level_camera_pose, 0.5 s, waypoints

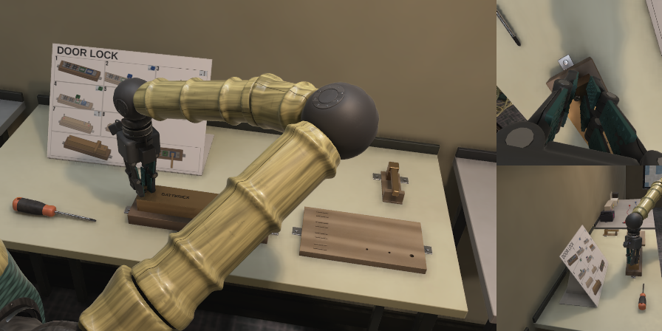R -208 824 971, -1 100 2, 81 -1 59, 16. Base. Camera 910, 3 62 79, 100 -5 0
R448706493499600502581499559016 B500500500

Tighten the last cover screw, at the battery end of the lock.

R447706490499600500487500599016
